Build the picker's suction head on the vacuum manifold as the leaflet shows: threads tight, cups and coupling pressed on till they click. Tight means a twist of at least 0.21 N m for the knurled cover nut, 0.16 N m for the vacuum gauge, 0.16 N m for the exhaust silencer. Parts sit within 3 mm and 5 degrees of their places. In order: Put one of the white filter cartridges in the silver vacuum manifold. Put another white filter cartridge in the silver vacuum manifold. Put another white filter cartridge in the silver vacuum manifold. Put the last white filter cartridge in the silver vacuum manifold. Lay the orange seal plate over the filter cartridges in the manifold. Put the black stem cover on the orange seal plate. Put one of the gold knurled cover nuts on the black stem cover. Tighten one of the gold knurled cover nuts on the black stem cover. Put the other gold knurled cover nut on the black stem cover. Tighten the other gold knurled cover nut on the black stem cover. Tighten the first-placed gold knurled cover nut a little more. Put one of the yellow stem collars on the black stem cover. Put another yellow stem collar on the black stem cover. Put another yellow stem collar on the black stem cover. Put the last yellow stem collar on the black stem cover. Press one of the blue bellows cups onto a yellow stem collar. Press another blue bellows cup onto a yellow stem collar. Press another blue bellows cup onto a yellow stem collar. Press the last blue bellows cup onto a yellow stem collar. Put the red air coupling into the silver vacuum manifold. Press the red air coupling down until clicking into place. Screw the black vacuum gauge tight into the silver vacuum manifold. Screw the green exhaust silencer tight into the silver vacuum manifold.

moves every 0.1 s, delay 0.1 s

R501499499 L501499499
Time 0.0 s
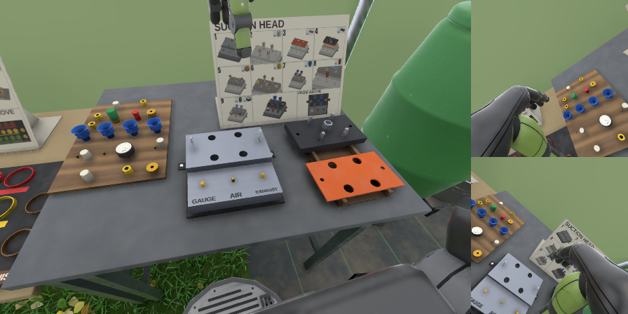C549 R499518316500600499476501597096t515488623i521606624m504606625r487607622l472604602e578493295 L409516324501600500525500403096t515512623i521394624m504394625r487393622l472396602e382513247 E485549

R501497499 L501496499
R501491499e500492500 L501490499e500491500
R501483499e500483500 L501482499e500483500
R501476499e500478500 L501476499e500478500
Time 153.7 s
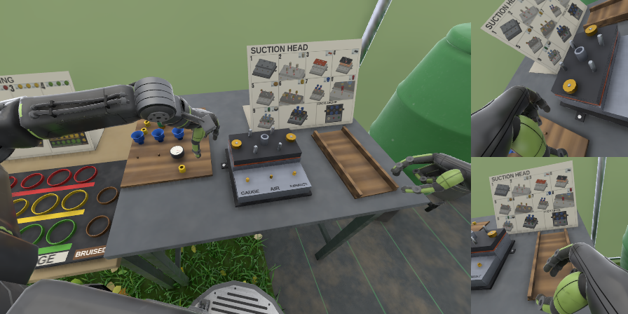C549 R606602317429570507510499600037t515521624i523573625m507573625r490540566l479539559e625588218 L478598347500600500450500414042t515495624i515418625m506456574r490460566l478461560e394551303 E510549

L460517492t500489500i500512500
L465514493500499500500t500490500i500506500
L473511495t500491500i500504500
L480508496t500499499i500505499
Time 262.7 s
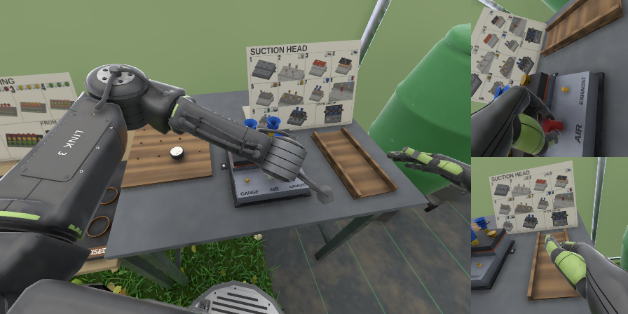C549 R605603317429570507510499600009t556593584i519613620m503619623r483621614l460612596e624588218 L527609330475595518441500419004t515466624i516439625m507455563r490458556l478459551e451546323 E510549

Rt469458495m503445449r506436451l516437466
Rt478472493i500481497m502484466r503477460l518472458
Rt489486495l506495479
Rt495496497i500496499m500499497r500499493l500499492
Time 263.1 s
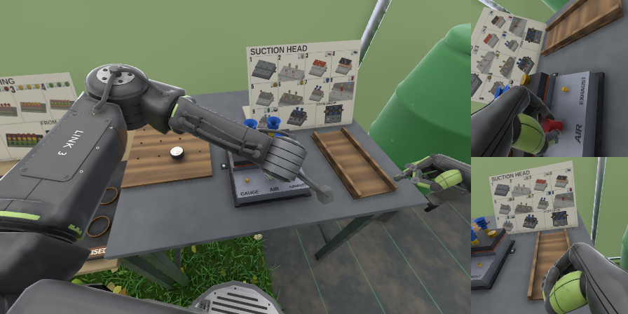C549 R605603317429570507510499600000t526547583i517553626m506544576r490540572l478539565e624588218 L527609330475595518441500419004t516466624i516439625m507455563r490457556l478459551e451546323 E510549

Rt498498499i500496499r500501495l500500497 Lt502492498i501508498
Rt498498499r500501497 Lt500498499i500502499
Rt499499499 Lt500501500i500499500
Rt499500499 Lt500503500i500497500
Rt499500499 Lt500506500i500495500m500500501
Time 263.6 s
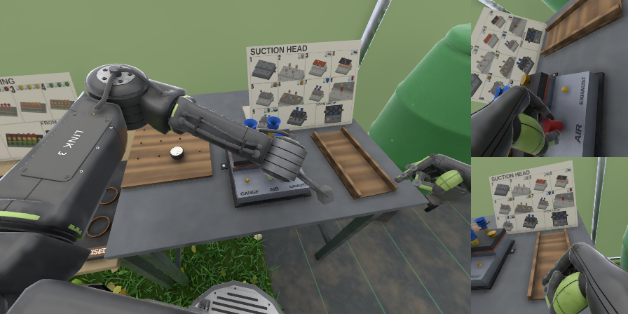C549 R605603317429570507510499600000t522544581i517548625m506543574r490540566l478539560e624588218 L527609330475595518441500419007t515468624i516437625m507455563r490457556l478459551e451546323 E510549

Lt500507500i499494500m500501505r500500503l501502502
Lt500505500i499497500m500501506r500501504l500502505
Lt500502500m500500506r500504505l500501504
R497499499 L499496499m500500503r500502505l500500503
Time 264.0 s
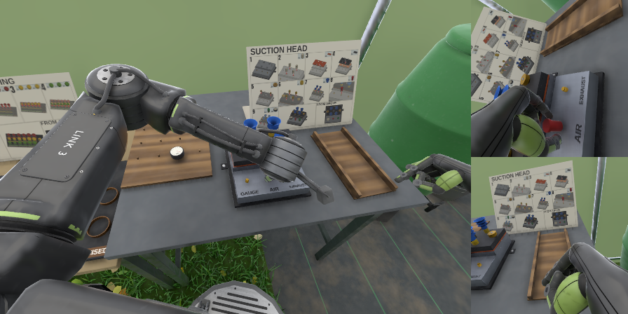C549 R605603317429570507510499600000t521544580i517548625m506543574r490540566l478539560e624588218 L527609330475595518441500419015t515475624i515432625m507456568r490458559l478461554e451546323 E510549

R488499501500500499500 L499486499m500500502r500500504
R477498502501500497500 L498474499t500508500i500492500m500500502r500499503l500500502
R466497504503499494500 L497462499t500513500i500486500r500500502
R458498505504499492500 L491457498m500500502l500500502
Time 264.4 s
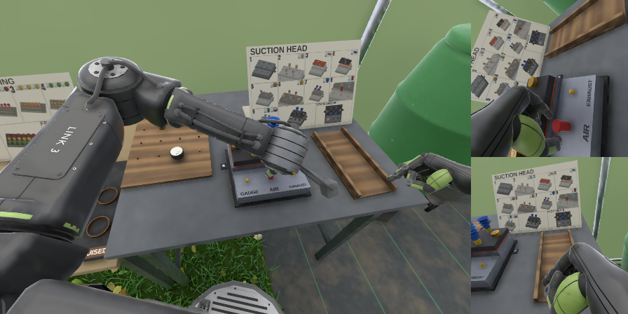C549 R599603318432573508510498600000t521544580i517548625m506543574r490540566l478539560e624588217 L526602330475595518441500419022t515479624i515428625m507456571r490459564l478460557e450543323 E510549

R452497505506499489500 L474465494m500500503r500501501e476478496
R450497505507498487500 L457476491l501500502e460484495
R450497505507498486500e497507519 L449482493e452490493
R451498506507498485500e493514525 L447486497e448494489
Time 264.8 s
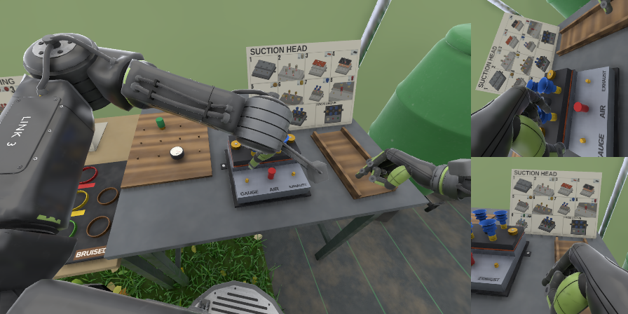C549 R579603321445583513505488599000t521544580i517548625m506543574r490540566l478539560e625588220 L513588328475595519441501419035t515488624i515418625m507456574r490460566l479461559e439534322 E510549

R453498506507498485500e489518530 L447489502500501502500
R454498505507498485500e483521535 L447491506501503503500
R454499505507498485500e478523539 L449493510503506503500
R452498505507498485500e472523544 L449496515504508504500
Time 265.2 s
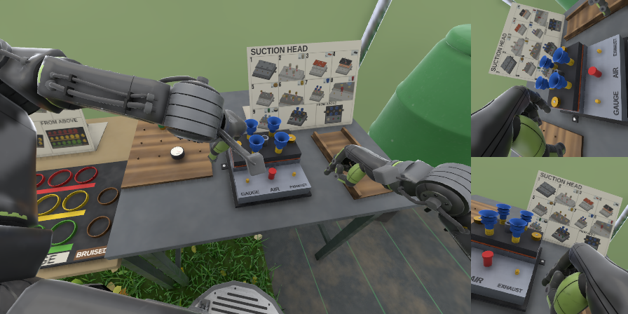C549 R560603324464591520498478597000t521544580i517548625m506543574r490540566l478539560e620596233 L491583330474594521439500421036t515488624i515418625m507456574r490460566l479461559e415533315 E510549

R451498505507498485500e467522547 L450499520505509505500
R451498506507498486500e463518546 L453503523506510506500
R455499506506499489500e463514541 L457508526506511506500
R461499504504499492500e468506534 L461513529506511506500
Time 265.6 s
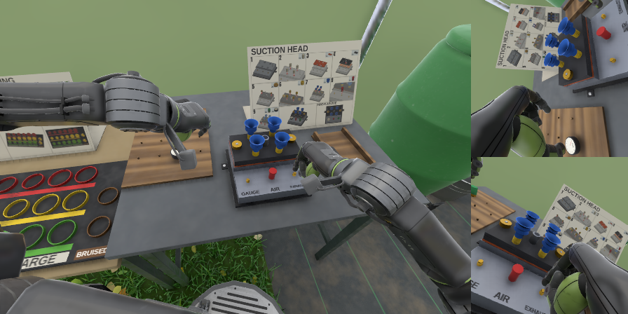C549 R539603327483594529489469594000t521544580i517548625m506543574r490540566l478539560e607605253 L470584340470590532428501431036t515488624i515418625m507456574r490460566l479461559e392538300 E510549

R470499503502499495500e485492530 L466520531506511506500
R480498502501500497500e502478527 L472526530506510505500
R491499500501500499500e506483515 L479533524505508504500
R499500499 L487535517504506503500
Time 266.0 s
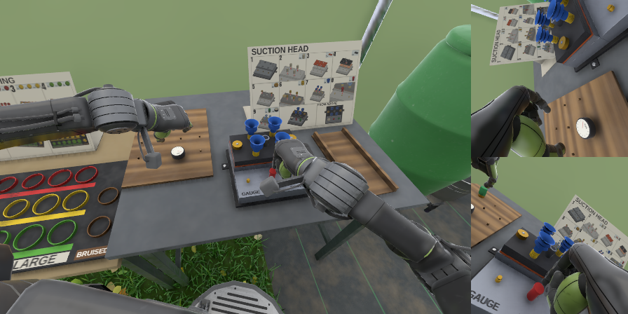C549 R528602329490594532487467593000t521544580i517548625m506543574r490540566l478539560e599602267 L455594354469584544418500443036t515488624i515418625m507456574r490460566l479461559e382546288 E510549

L494530509503504502500
R501499499 L498522503502502501500
L500511500
hold
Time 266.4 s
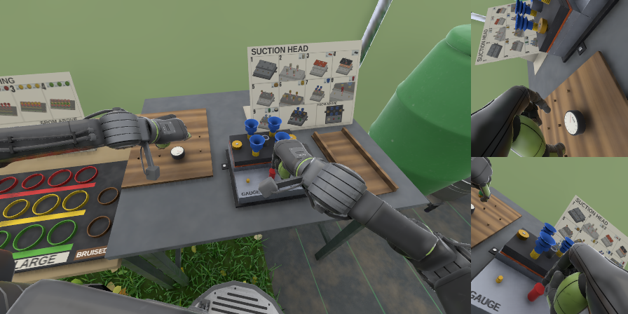C549 R528603329490594532486467593000t521544580i517548625m506543574r490540566l478539560e600601268 L452606358469582549415500447036t515488624i515418625m507456574r490460566l479461559e381551287 E510549

hold
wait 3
R502499499 L502498499
R503499498
hold
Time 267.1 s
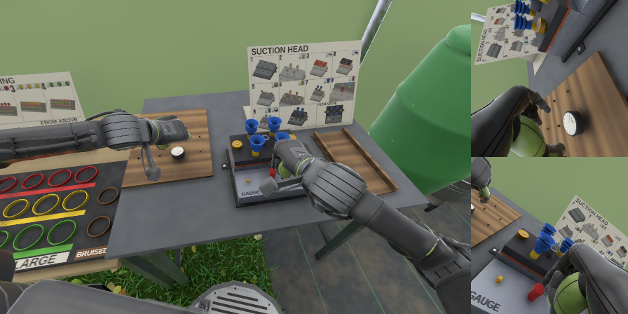C549 R528603329490594532486467593000t521544580i517548625m506543574r490540566l478539560e600600268 L453606358470582549415500447036t515488624i515418625m507456574r490460566l479461559e381551287 E510549

hold
R500500499
R499503499e506492503
R498506498e511484505
R500506499e513481505
